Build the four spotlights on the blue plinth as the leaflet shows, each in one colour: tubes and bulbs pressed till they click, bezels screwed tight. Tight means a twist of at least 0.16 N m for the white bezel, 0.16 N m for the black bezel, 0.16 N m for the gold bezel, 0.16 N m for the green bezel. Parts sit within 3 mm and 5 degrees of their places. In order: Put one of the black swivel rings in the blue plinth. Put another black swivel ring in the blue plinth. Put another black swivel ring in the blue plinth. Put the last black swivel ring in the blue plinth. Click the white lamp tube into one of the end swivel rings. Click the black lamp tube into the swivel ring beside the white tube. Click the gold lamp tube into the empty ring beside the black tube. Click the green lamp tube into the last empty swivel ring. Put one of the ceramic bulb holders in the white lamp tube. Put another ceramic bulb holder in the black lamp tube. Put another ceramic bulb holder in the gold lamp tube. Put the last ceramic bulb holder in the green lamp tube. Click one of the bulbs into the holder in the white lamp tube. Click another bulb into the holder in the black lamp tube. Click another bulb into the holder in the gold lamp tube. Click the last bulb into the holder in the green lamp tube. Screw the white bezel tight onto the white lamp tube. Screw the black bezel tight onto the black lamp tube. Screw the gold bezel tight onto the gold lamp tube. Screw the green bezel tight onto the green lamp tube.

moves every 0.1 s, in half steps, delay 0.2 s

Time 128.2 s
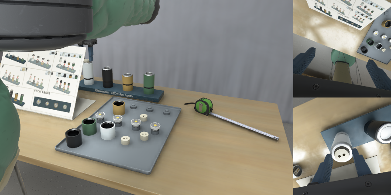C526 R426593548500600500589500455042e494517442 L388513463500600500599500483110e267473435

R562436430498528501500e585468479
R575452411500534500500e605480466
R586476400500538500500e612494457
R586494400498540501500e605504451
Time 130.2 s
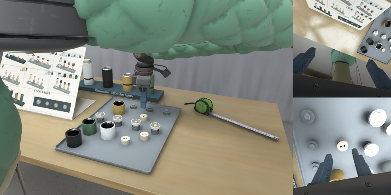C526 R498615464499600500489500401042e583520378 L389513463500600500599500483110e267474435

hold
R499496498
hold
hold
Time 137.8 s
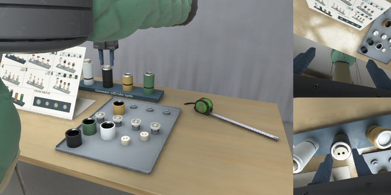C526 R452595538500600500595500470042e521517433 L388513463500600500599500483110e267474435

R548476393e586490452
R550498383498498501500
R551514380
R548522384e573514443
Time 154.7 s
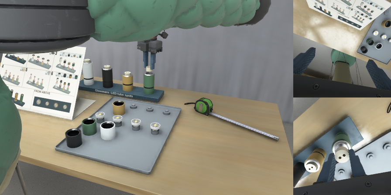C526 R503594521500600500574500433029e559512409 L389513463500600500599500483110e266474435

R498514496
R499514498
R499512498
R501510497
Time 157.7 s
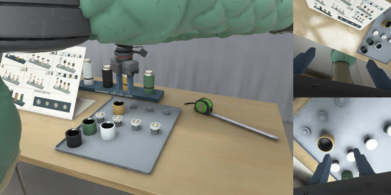C526 R478602465500600500572500430048e575514391 L389513463500600500599500483110e267474435

R489540474500502500500
R496518491
hold
hold
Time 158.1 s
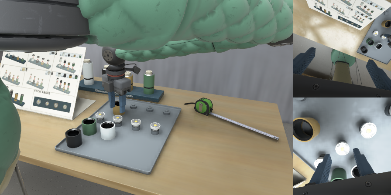C526 R472614454500600500571500429048e575521390 L389513463500600500599500483110e267474435

hold
hold
R499510498
R499524498
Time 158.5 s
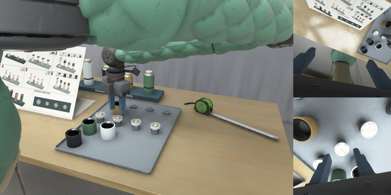C526 R472614453500600500571500429048e575521390 L389513463500600500599500483110e267474435

R501532497
R501532497
R501526497
R499516498500500500476e491508510
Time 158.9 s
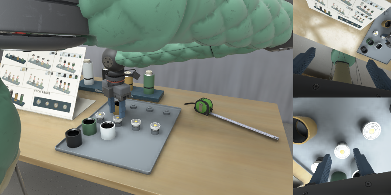C526 R472619453500600500571500429048e574524390 L389513463500600500599500483110e267474435

R499508498
hold
hold
hold
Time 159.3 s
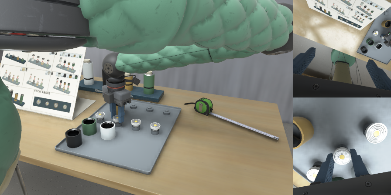C526 R472624453500600500571499429035e573526391 L389513463500600500599500483110e267474435

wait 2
R501496497
R501492497
R499486498
R499478498
R499464498
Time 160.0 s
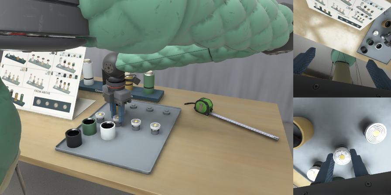C526 R472623453500600500571500429034e574526391 L389513463500600500599500483110e267474435

R501454497
R501446497e502476504
R499440498e503474503
R499432498e502472504
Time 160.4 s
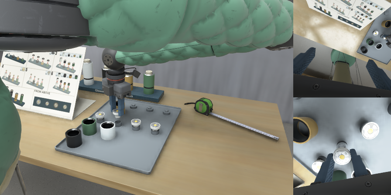C526 R472615453500600500571500429034e575523390 L389513463500600500599500483110e267474435

R499428498e502470504
R499422498e502466504
R499418498500498500500e504466500
R498402505500496500500e502460504
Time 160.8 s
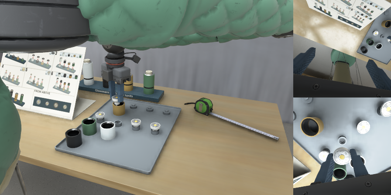C526 R472600454500600500571500429034e576515389 L389513463500600500599500483110e267474435

R491394515500492500500e493458514
R476398541500480500500e474458537
R464406570500466500500e454460561 Le508506508
R454422591499458498500e440466573
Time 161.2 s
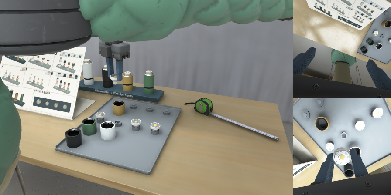C526 R471579456500600501574501433034e577506389 L389513463500600500599500483110e267474435

R448440598500454500500e429478578 Le507504506
R446452603500450500500e424486578
R447462605502448499500e418492578
R447476605502448499500e413500576
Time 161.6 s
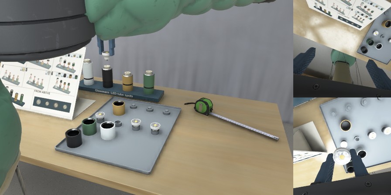C526 R461563477500600499592500461034e566498403 L389513463500600500599500483110e267474435

R447478610503446501500e406498575
R447484610503446501500
R446484612502446499500
R445492610502448499500
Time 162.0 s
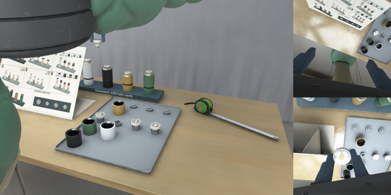C526 R449558502500600499600500502034e548495418 L388513463500600500598500483110e267474435

R447500610503448501500e380516564
R448512612503446501500e371520559
R450524606504448500500e363528556
R453548594504454498500e364544547
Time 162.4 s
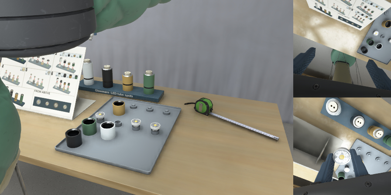C526 R436557527500600499591501541034e525496432 L388513463500600500599500483110e267474435

R463568581504460498500e368558537
R480586550502474499500e397562524
R495590519502490499500e435560510
R503574503e458552503
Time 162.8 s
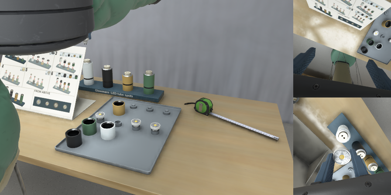C526 R425572548500600499572501570034e497505442 L388513463500600500598500483110e267473435

R505550496503500501500
R504524494
hold
hold
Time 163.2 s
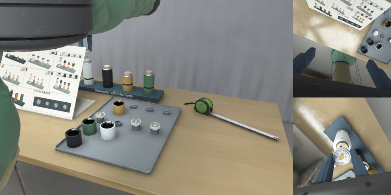C526 R425584549500600500571500571034e495511442 L389513463500600500598500483110e267473436

hold
hold
hold
R506496498
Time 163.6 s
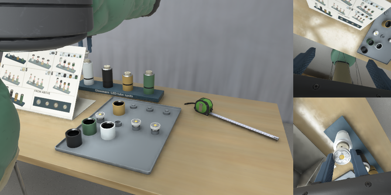C526 R425584549500600500571500571034e495512442 L388513463500600500599500483110e267473435

R507496497
hold
hold
hold
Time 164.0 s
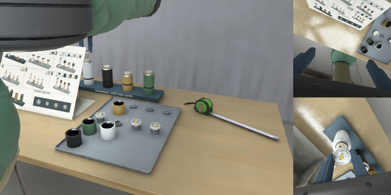C526 R426584549500600500571500570034e495512442 L389513463500600500599500483110e267473435

R502504495
R503512497
R503512497
R503508497
R503508497
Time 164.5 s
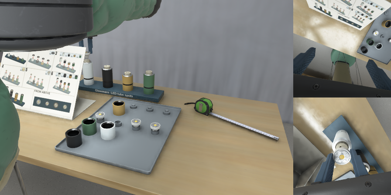C526 R426586549500600500571500570034e495513442 L388513463500600500599500483110e267473435

R503508497
R500508496
R501512497
R503516497
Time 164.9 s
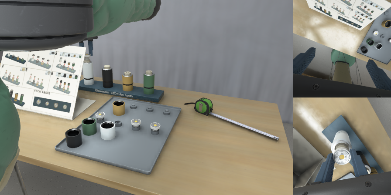C526 R426588549500600500571500570034e495514442 L388513463500600500599500483110e267473435

R503520497
R503522497
R503518497
R503508497
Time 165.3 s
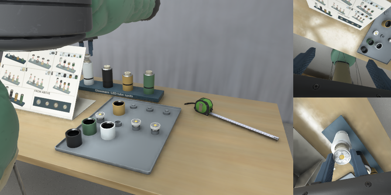C526 R426589549500600500571500571034e494515442 L388513462500600500599500483110e267473435

R503500497
R503498497
hold
hold
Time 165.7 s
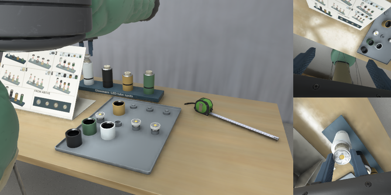C526 R426589549500600499571501571034e494515442 L388513463500600500599500483110e267473436

hold
R502498495502500499513
hold
R503498497
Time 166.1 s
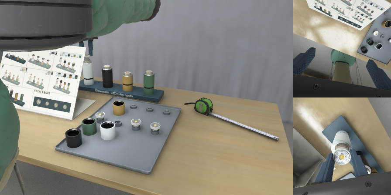C526 R426589549500600500571500571034e495515442 L388513463500600500599500483110e267473435

hold
hold
R500494496
R500490496
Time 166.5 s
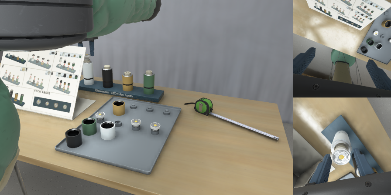C526 R426589549500600500571500570047e495515442 L388513463500600500599500483110e267473435

R501476497e468496507
R502458495e476486506
R507432486e494474502
R511412469e512466502
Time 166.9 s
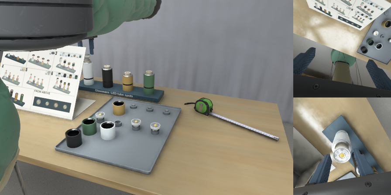C526 R426586549500600500571500570047e495513442 L388513463500600500599500483110e267473435

R521408441e545464489 Le507506506
R530418413e574466479
R536436396e583476471 Le505512507
R536450387e585484466
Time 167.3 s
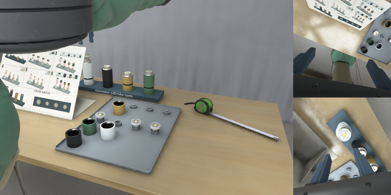C526 R429568539500600501571499570047e506503440 L388513463500600500598500483110e267473435

R539468383e582490463
R537476384
R538488380
R539492377e577502452
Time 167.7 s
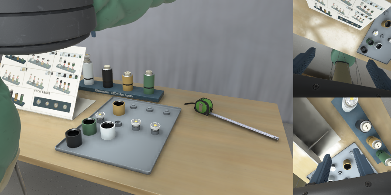C526 R437559515500600501571499570047e529496430 L389513463500600500599500483110e267473435

R541502376e571506452
R542508373e571510448
R540522379e565516448
R539538383
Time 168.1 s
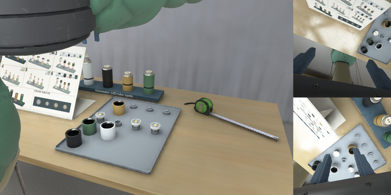C526 R445558489500600501571499570047e548495418 L388513463500600500599500483110e267473435

R532554397
R529574409
R519594442e520550481 Le508506509
R509604475e499556498
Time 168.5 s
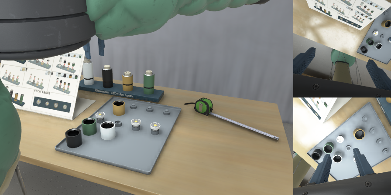C526 R453568465500600501571499571047e563499406 L389513463500600500599500483110e267474435

R502614490e490560507
R500622496e486566508
R499614498e482564510
R501602497e483560507
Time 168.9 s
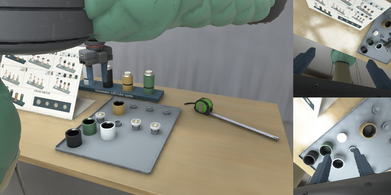C526 R455592460500600500571500570047e565510403 L389513463500600500599500483110e267474435

R501574497e485546506
R500546496e489530505
R500522496
hold
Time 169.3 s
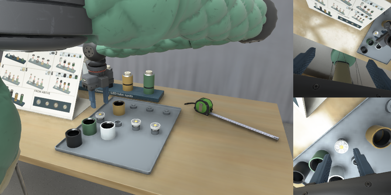C526 R455612460500600500571500570047e563522404 L389513463500600500598500483110e267474435

hold
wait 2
R500498500
R498498501
hold
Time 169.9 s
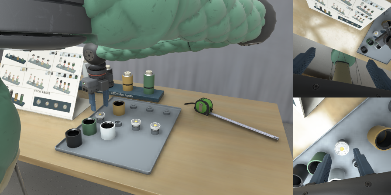C526 R455614460500600500571500570047e563523404 L388513463500600500599500483110e267474435

hold
hold
R501510497
R501522497
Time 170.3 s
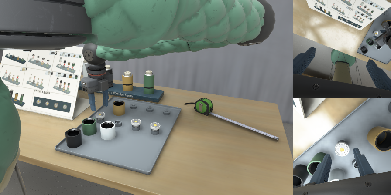C526 R455614460500600500571500570047e562524404 L389513463500600500599500483110e267474435

R501530497
R501532497
R501526497
R501516497500500500477
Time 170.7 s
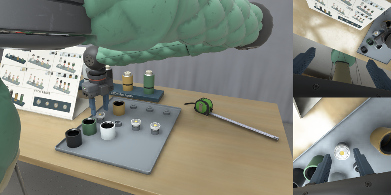C526 R455620460500600500571500570047e562526404 L389513463500600500599500483110e267474435

R500506496
hold
R501498497
hold
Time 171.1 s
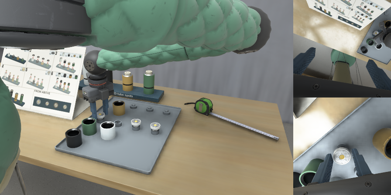C526 R455624460500600500571500570035e561529404 L389513463500600500599500483110e267474435

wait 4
R501496497
R501492497
R501486497
R499478498e495488509
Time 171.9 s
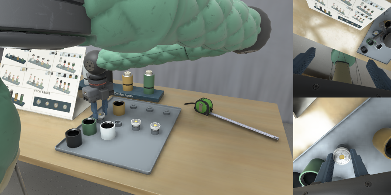C526 R455623460500600500571500570034e561529404 L389513463500600500599500483110e267474435

R499468498
R501456497
R501446497
R501442497
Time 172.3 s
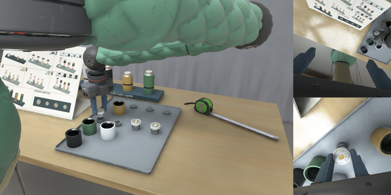C526 R455618460500600500571500570034e561526404 L389513463500600500599500483110e267474435

R503436501
R502432506500502500500e499468507
R499428507500506500500e499468507
R498422516500512500500e494466511
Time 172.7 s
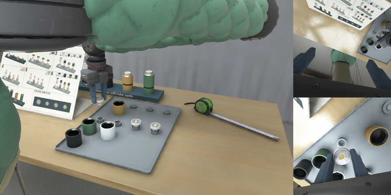C526 R455605460500600500571500570034e563520404 L389513463500600500599500483110e267474435

R498420546500528500500
R498416581500546500500
R496428604498558501500
R496446613500564500500e447484549
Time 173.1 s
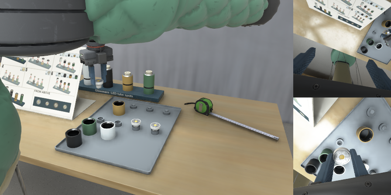C526 R454588468500600500582500558034e563512405 L389513463500600500599500483110e267474435

R496462619502570499500e440488552
R497472621502570499500e435500552
R497484621502570499500e426506556
R497490625502572499500e418508557
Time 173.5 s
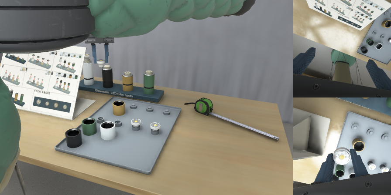C526 R453578494500600499599500511034e553507414 L388513463500600500599500483110e267474435

R496500623502570499500e411516556
R495512622504570498500e404522554
R498534607504564498500e402532551
R501548589504552498500e409536541
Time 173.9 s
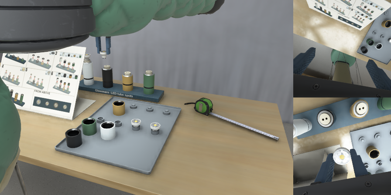C526 R452577522500600498591499458034e537507426 L388513463500600500599500483110e267474435

R501548554504532500500
R502542521503514501500
R504522505502506499500
R504504498
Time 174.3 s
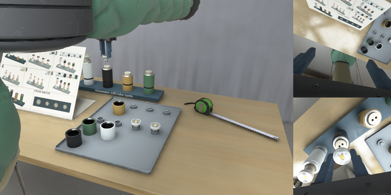C526 R451587539500600499572500431034e522513433 L388513463500600500598500483110e267474435

R500498496
hold
hold
hold
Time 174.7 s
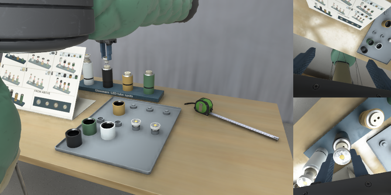C526 R451589539500600500571500429034e521514434 L389513463500600500599500483110e267474435

R503498497
R505498496
hold
hold
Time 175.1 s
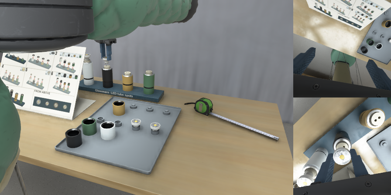C526 R451589540500600500571500430034e521514434 L388513463500600500599500483110e267474435

hold
R501504497
R501512497
R501514497
R501510497
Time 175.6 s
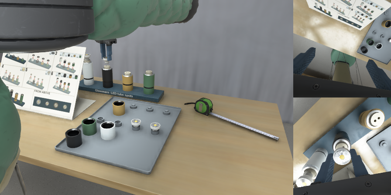C526 R452590539500600500571500430034e521515433 L388513463500600500599500483110e267474435

R503508497
R503508497
R501508497
R501514497
